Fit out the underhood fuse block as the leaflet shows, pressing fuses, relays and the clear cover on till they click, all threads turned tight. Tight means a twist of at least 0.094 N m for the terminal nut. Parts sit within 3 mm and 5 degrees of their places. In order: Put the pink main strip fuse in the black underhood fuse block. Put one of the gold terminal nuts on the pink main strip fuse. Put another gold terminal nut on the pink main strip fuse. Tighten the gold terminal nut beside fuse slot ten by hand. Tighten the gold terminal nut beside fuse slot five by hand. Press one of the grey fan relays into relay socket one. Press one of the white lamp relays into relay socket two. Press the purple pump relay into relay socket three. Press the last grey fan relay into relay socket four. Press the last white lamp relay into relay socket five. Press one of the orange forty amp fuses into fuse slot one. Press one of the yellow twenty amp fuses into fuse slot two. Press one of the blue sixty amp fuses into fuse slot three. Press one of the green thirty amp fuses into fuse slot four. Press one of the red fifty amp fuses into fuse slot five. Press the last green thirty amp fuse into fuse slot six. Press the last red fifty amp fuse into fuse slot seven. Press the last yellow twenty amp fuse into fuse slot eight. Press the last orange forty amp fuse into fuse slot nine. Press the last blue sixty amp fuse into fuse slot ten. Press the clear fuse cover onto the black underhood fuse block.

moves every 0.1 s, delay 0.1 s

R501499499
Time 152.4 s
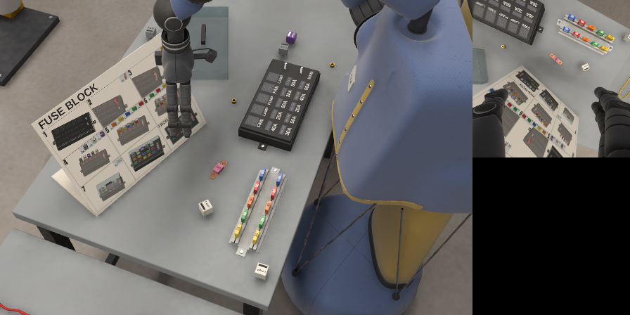C555 R469748465500600500499500400152t500408677i515590678m485590678e498645570

R501498499
R501495499e499498500
R501492499e499494500
R502489498e498491500
R502487498e498489501
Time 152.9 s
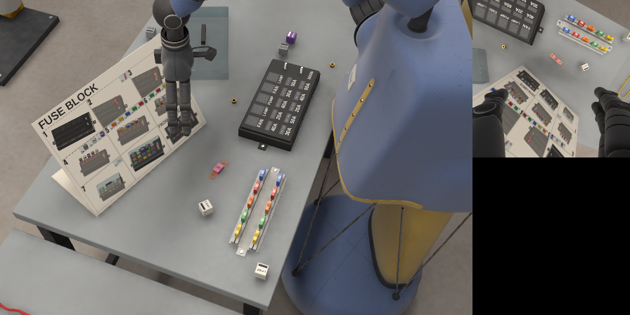C555 R468746465500600500499500400152t500408677i515590678m485590678e498643570

R501483499e499485501
R501480499e499483501
R501477499e499481501
R501475499e500480501
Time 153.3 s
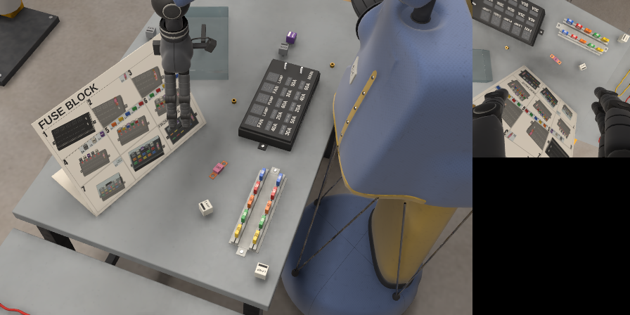C555 R469739465500600500499500400152t500408677i515590678m485590678e498636570

R501475499e500480501
R501477499e500480500
R501478498e499480500
R502479498e498481500
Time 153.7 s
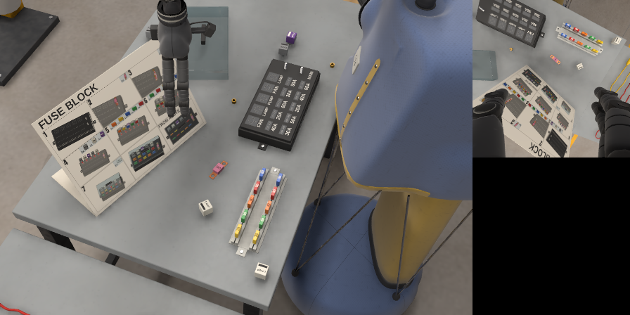C555 R468728466500600500499500400152t500408677i515590678m485590678e499626570

R502479499e498482501
R501479499e499482501
R501478499e499481501
R501478499e499480501
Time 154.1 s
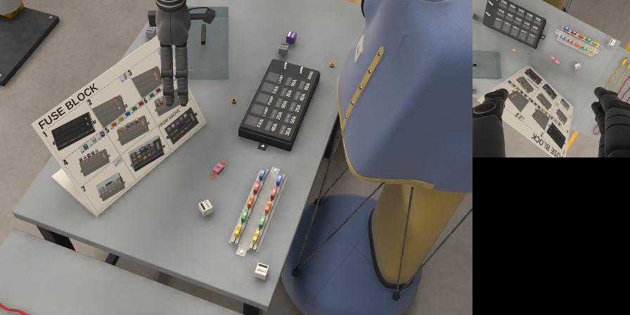C555 R468719465500600500499500400152t500408677i515590678m485590678e499617570

R501479498e498481500
R502479498e499481500
R502479499e499482501
R501480499e499482501
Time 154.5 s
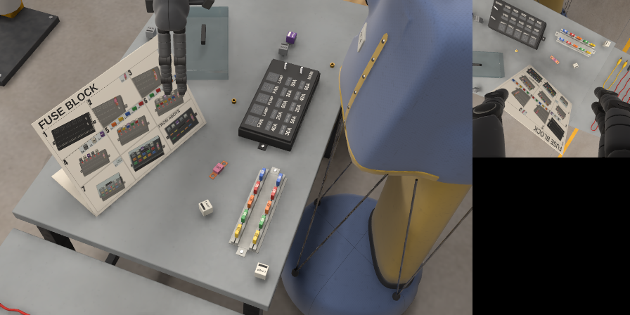C555 R469710465500600500499500400152t500408677i515590678m485590678e499608570

R501480499e498482501
R501478499e498481501
R501478499e498481501
R502478498e499480500
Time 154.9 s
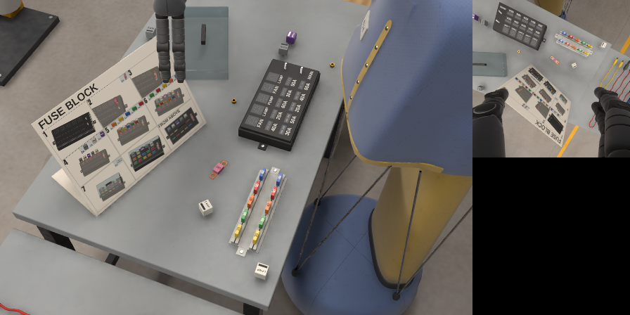C555 R468701466500600500499500400152t500408677i515590678m485590678e498599570

R502478498e499481500
R501479499e499482501
R501479499e499482501
R501479499e499481501
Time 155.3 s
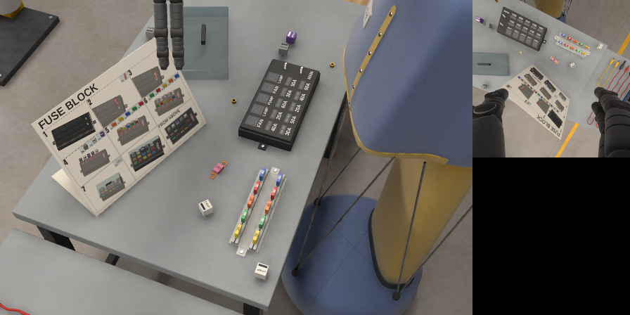C555 R468692465500600500499500400152t500408677i515590678m485590678e498590570

R502480498e498481501
R502479498e498481501
R501477499e499481501
R501477499e499481501
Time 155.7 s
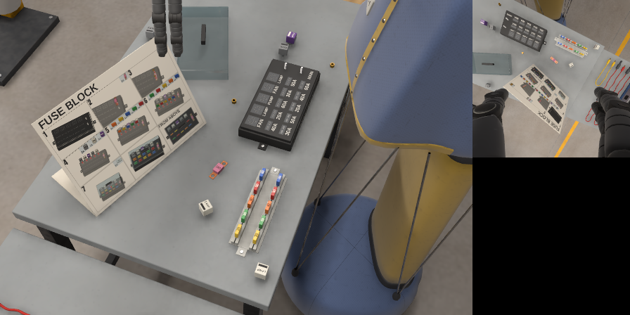C555 R469683465500600500499500400152t500408677i515590678m485590678e498580570

R502478498e499481501
R502479498e499481500
R501480499e499482501
R501480499e498482501
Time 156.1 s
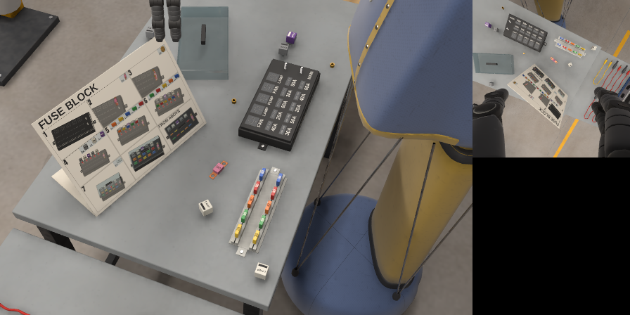C555 R469673465500600500499500400152t500408677i515590678m485590678e499571570

R502478498e499481501
R502479498e499481501
R502479499e498482501
R501478499e498481501
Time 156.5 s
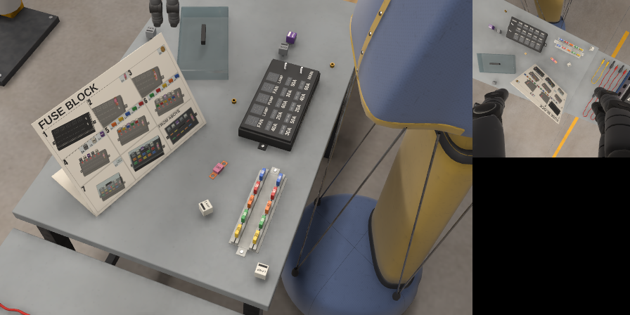C555 R469664465500600500499500400152t500408677i515590678m485590678e499562570

R501477498e499480501
R502479498e499481500
R502482498e498483501
R501484499e497484501
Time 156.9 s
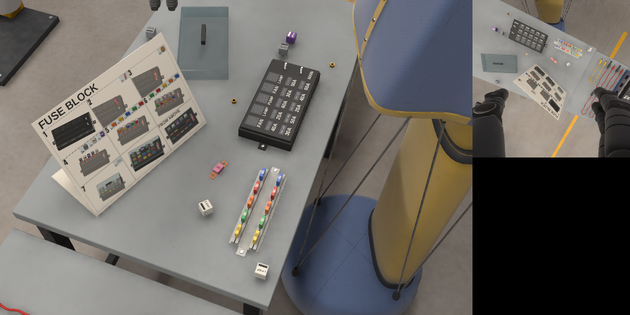C555 R468655465500600500499500400152t500408677i515590678m485590678e498553570

R501487499e497487501
R502491499e498492501
R502495499e499497501
Re499500501
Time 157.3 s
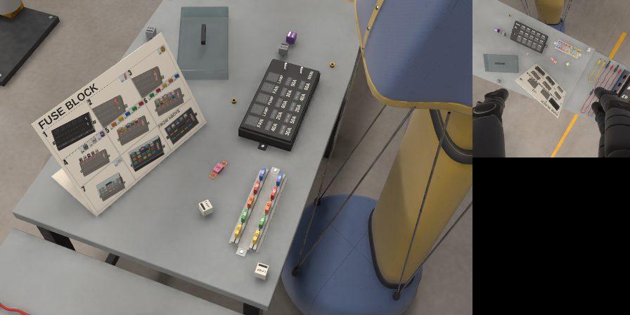C555 R468650466500600500499500400152t500408677i515590678m485590678e498547570

hold
R501498498
hold
R502498498
B499501500
B497508498
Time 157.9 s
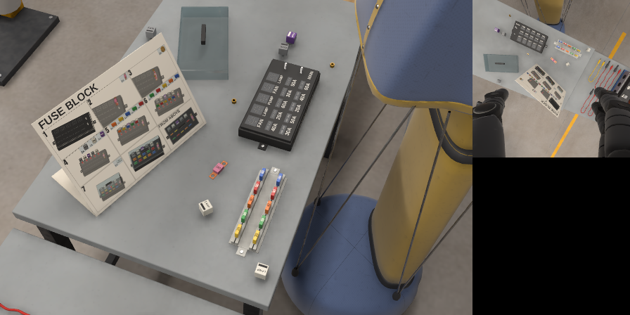C555 R468649465500600500499500400152t500408677i515590678m485590678e498546570

B493519496
B489531493
B485541491
B482549489
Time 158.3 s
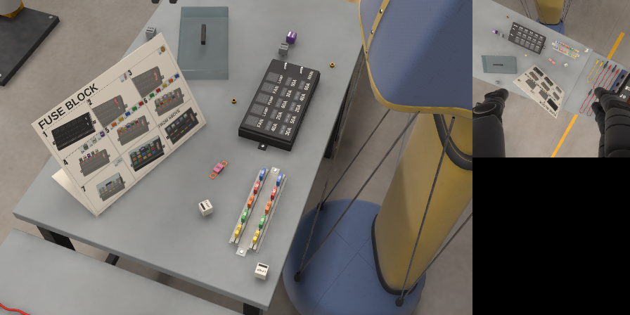C555 R471649460501600499498499400152t500408677i515590678m485590678e502546562

B480554488
B479557487
B479558487
B480556488
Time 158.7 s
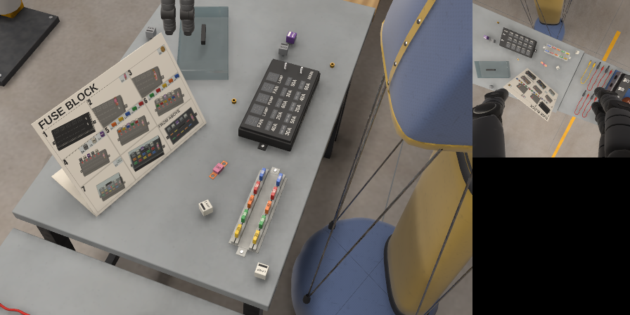C555 R479649440500600500494500400152t500408677i515590678m485590678e513546543

B482550489
B484543491
B487534493
B492522495
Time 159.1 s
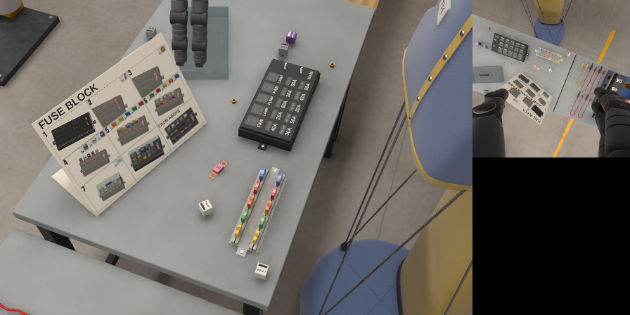C555 R485649423500600500491500400152t500408677i515590678m485590678e523546525

B496511498
hold
hold
hold
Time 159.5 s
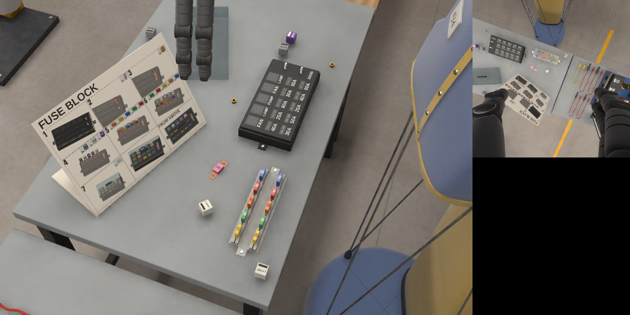C555 R487649417500600500490500401152t500408677i515590678m485590678e526546520

hold
hold
hold
hold
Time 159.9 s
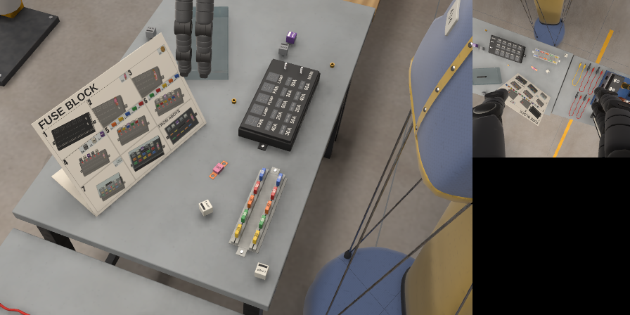C555 R487649418500600499490499401152t500408677i515590678m485590678e526546519

hold
hold
R501501500t500502500i500498500m500498500e501499500
R502505499500499500500t500511500i500489500m500489500e504495498
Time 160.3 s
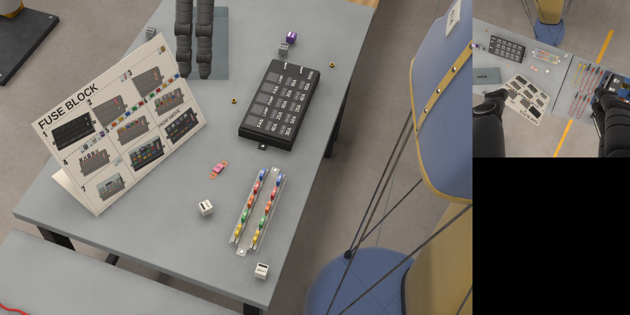C555 R487649418500600500490500401152t500408677i515590678m485590678e526546520

R502510500500498500500t500512500i500488500m500488500e506494499
R502515502500497500500t500511499i500489499m500489499e501500502
R501521504500495500500t500508499i500490499m500490499
R500527506500494501500t500506500i500489500m500489500
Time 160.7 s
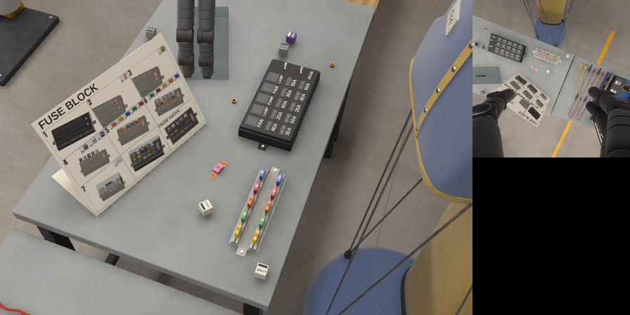C555 R487654419501600500493500400134t500421677i515577678m485577678e528544519

R500532509500494501500t500506500i500488500m500488500
R501534509500494500500t500506500i500488500m500488500e488517509
R501534508500493500500t500507500i500488500m500488500e488517508
R502534507500493501500t500508500i500488500m500488500
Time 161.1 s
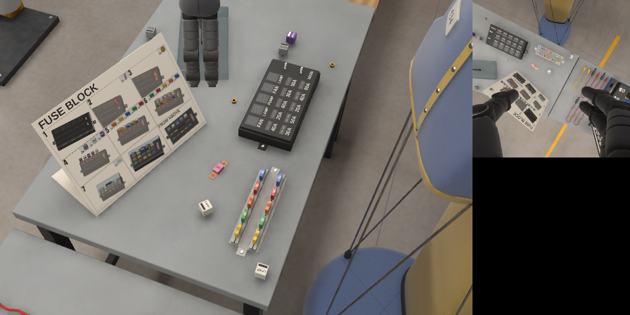C555 R487668423501600500502500400112t500429677i515564678m485564678e523551522

R502534507500493500500t500509500i500488500m500488500e482527512
R501535508500493500500t500509500i500488500m500488500
R500535509500493500500t500509500i500488500m500488500
R501535509500493501500t500509500i500488500m500488500
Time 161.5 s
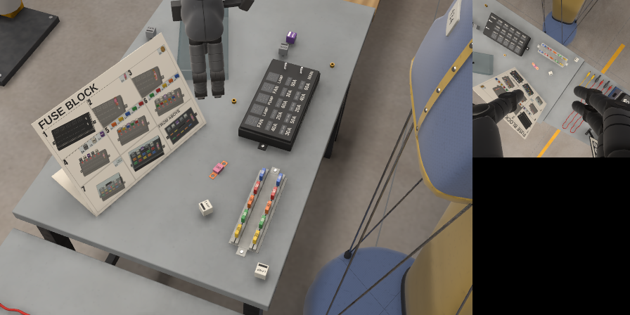C555 R487684427501600500513500401088t500439677i515549678m485549678e516561525

R502534508500493501500t500509500i500488500m500488500e489520506
R502534508500493500500t500510500i500488500m500488500e490520505
R501535508500494500500t500512500i500489500m500489500e489522506
R501535508500494501500t500512500i500495500m500495500e489523506
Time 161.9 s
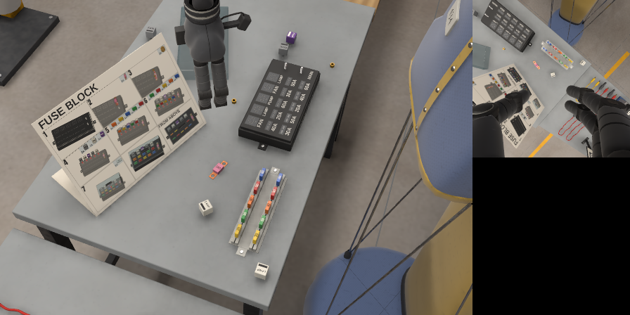C555 R487701432501600500524500403063t500450677i515535678m485535678e511569527

R501534508500493501500t500512500i500496500m500496500e489523506
R501535509500493501500t500512500e490523506
R501534508500493500500t500502499i500497499m500497499e490523506
R501534508500493500500t500509497i500491498m500491498e490524505
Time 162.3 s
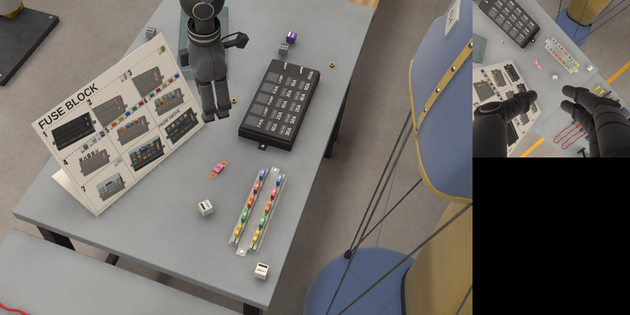C555 R487717436500600500534500406042t500464677i515529678m485529678e506579529

R501534508500493501500t500502500i500499500m500499500e491524505
R501535508500493501500t500511498i500495499m500495499e491525505
R501535509500493501500t500500501i500504501m500504501e492524506
R501535509500493501500t500500501e492525505
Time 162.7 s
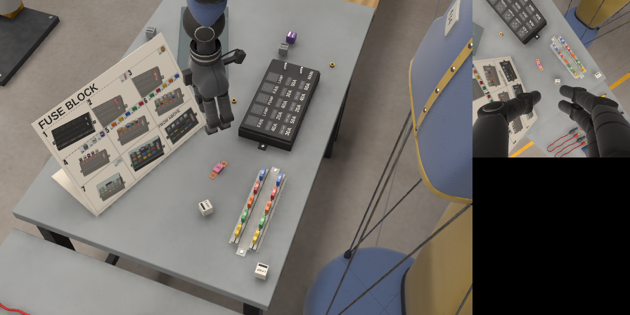C555 R487733440500600500544500410031t500471676i515524677m485524677e501589530

R501534508500493500500e492526505
R501534508500494500500e493526505
R501535509500494501500e494526506
R501534508500493501500e494535509
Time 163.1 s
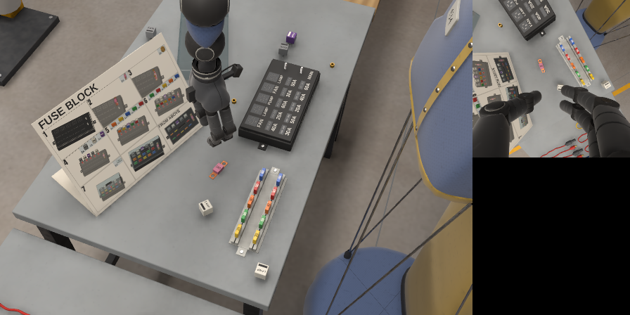C555 R486749445501600500554500416034t500471676i515527678m485527678e498600531

R501534508500493501500e495543514
R501535508500493501500e498548520
R500535509500493500500e499542515
R501535509500493500500e499534509
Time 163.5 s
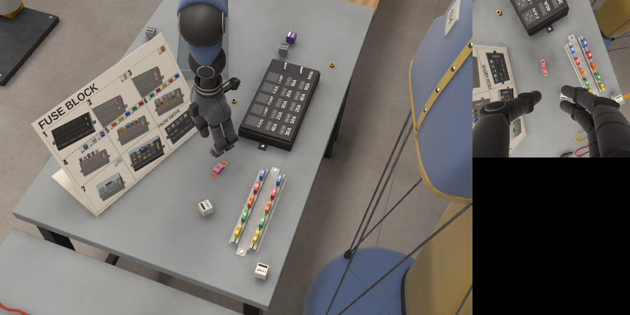C555 R486765449500600500562500422034t500471677i515527678m485527678e495617536

R501534507500493501500e502540515
R502534507500493501500e504543516
R501532508500494501500
R501528507500495501500
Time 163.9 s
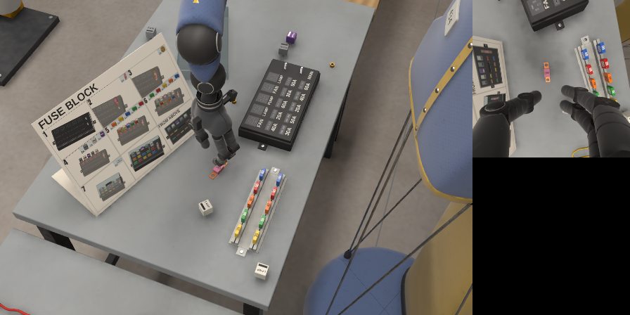C555 R486782453501600500571499429034t500471677i515527678m485527678e496634541

R500522505500496501500
R501518504500496500500
R501511502
R501506501500499501500e504513507
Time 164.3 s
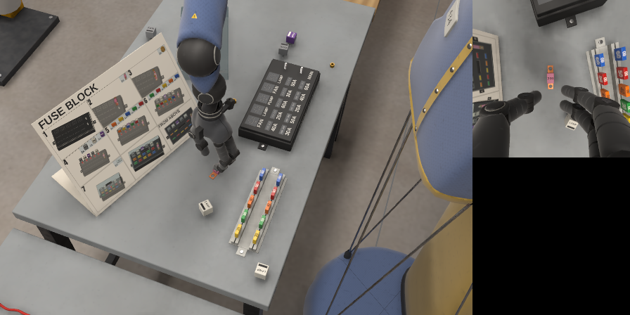C555 R486793456500600500576499435034t500471677i515527678m485527678e496642542

Re504510507
hold
hold
hold
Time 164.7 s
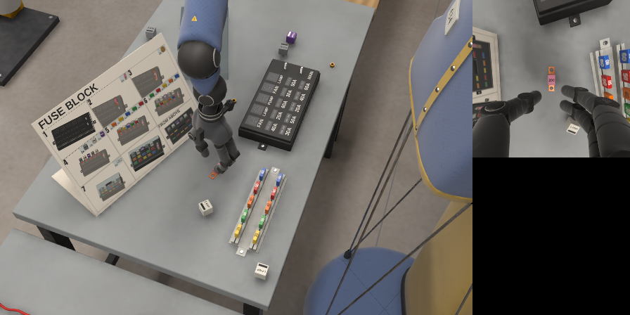C555 R486795457500600500576500435034t500471677i515527678m485527678e497645543

hold
hold
R502498498
hold
R501498498
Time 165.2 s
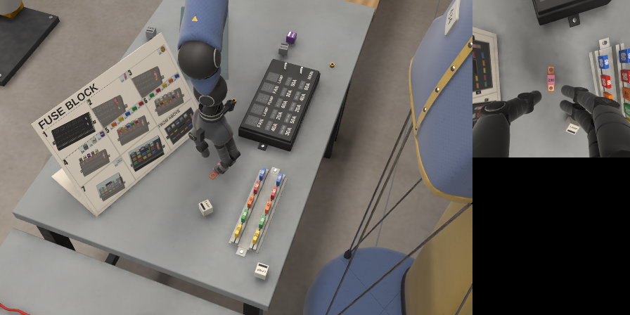C555 R486794457500600500576500435034t500471677i515527678m485527678e497645543

hold
hold
R502502500500499500500
R503506502
R505511504500498500500
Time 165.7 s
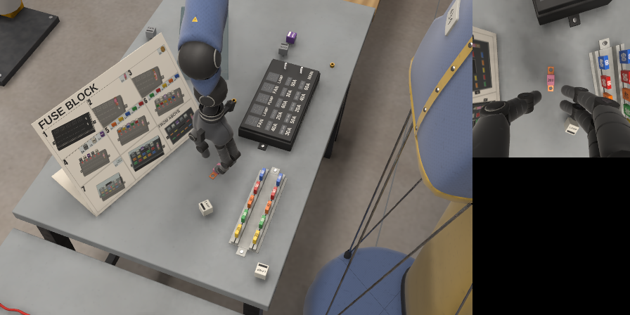C555 R487795457500600500577500436034t500471677i515527678m485527678e497646543

R506515505500497500500
R505518506501497500500e506522509
R504520505501497500500e509531512
R504520502
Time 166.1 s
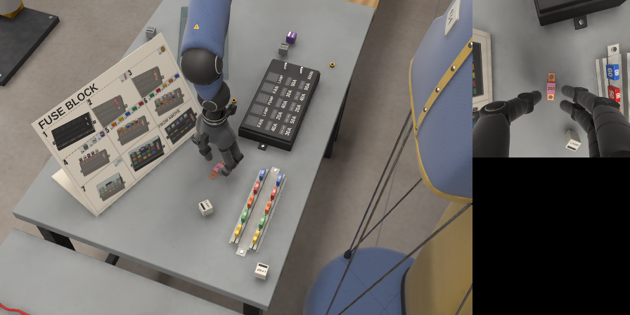C555 R488803460500600500579500439034t500471677i515527678m485527678e498652545

R502517501
R501512499
R501508499
hold
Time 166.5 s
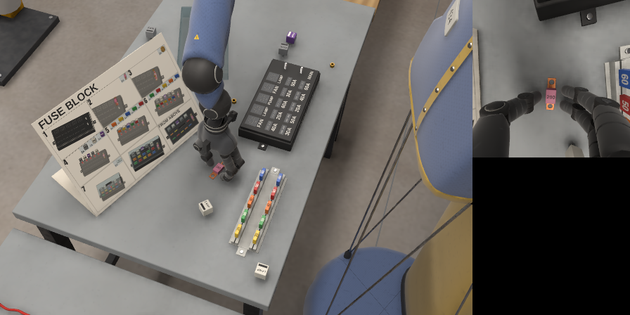C555 R489810460500600500580500440034t500471676i515527678m485527678e499660546

R501503499i500501501m500501501
hold
Rm500502501
Ri500502501
R501502499500500500500
R501501499
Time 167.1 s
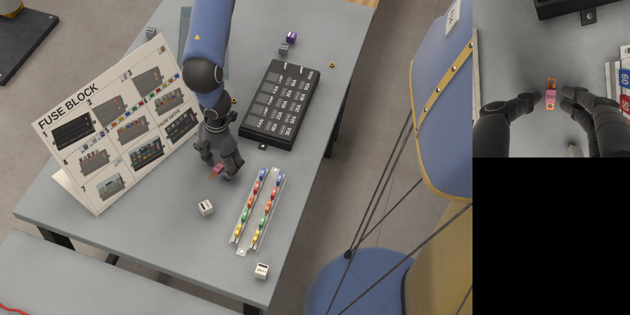C555 R489810460500600500580500440034t500471676i515527678m485527678e500660546

R501501500
Rt500503501i500497501m500497501
R501501500t500504500i500496500m500496500
Rt500505500i500495500m500495500
Rt500506500i500494500m500494500
Ri500495500m500495500
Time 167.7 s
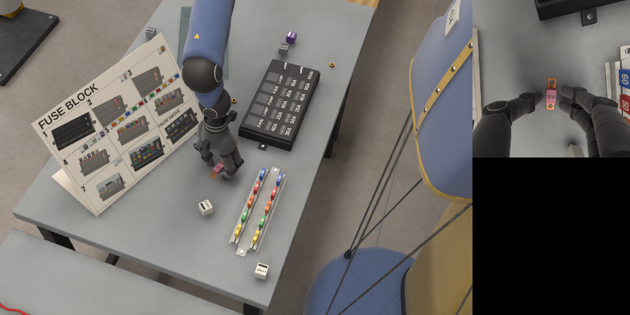C555 R489810460500600500580500440029t500474677i515525678m485525678e500660546

Rt500505500i500495500m500495500
Rt500506500i500495500m500495500
Ri500495500m500495500
Rt500506500i500495500m500495500
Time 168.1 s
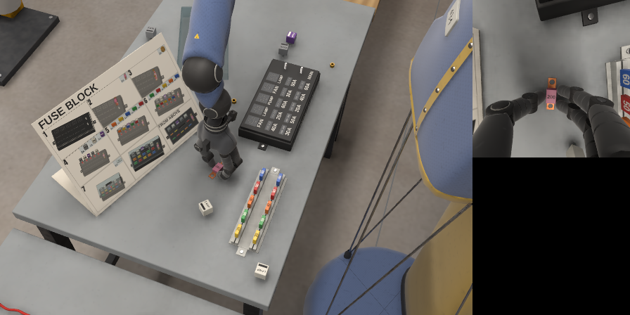C555 R488810461500600500580500440018t500478677i515519678m485519678e500660546

Rt500504498i500498499m500498499
Rt500509496i500494497m500494497
Rt500514494i500491496m500490496
Rt500515494i500490496m500489496
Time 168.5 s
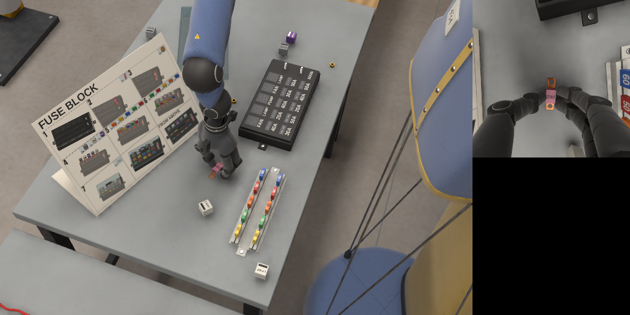C555 R489810460500600500580500440014t500480676i515517678m485517678e500660546

hold
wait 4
R502498499
R502494499
R501488499
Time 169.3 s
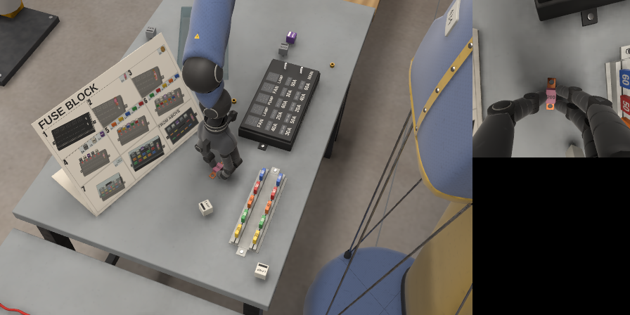C555 R489810460500600500580500440013t500481676i515517678m485517678e500660546

R500483499
R502479500500499500500
R504476502500498500500e502482507
R507475508500494500500
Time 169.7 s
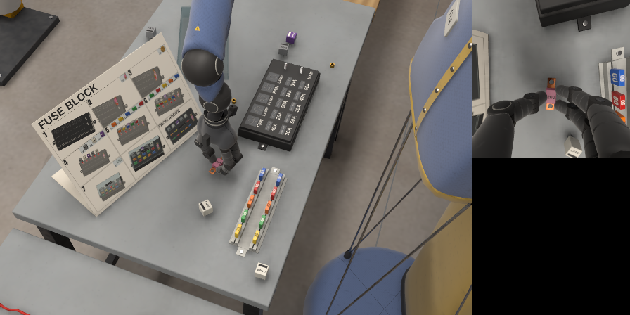C555 R489803461500600500580500440013t500481676i515517678m485517678e500656548

R511477515500490499500
R517481525501485499500
R523485533501479500500
R528489540500474500500e527484539
